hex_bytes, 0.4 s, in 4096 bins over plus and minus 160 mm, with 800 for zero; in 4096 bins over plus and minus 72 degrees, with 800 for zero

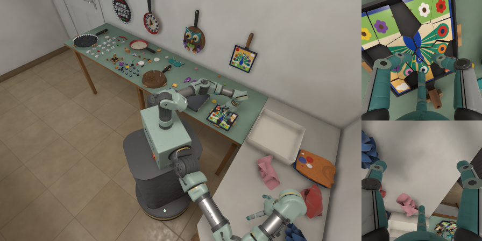R 448 924 148, 0 100 0, -68 0 73, 142, tips 0 -82 147, 71 41 147, -71 41 147. L 409 1093 895, -24 96 10, -89 -26 38, 46, tips 0 31 146, 27 -16 147, -27 -16 147. Base. Camera 1128, 4 80 60, 100 -5 0

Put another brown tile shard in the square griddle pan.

8008008008008008000008008008008008008008008008007FA95B59B80C7E2875A2A8008298038257FA7FF7EA7FB7FE800800800
